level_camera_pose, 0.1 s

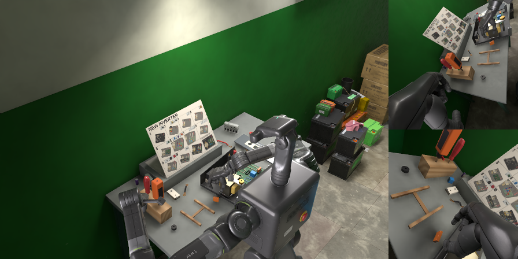R 104 1282 1312, 0 100 0, -95 0 32, 22, tips 15 21 125, 15 72 125, 6 44 74, -10 40 66, -22 39 59. L -205 1103 980, 1 100 0, -1 0 -100, 27, tips 16 -18 107, 16 -76 107, 6 -43 74, -10 -40 66, -21 -39 60. Base. Camera 1375, 0 57 82, 100 1 0
R526820578500600500405500532022t500500500i500500500m500500500r500500500l500500500 L449776495501600500499500400027t500500500i500500500m500500500r500500500l500500500 B500500500

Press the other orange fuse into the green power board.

R526826578500600500405500532022 Li501499500m500500499
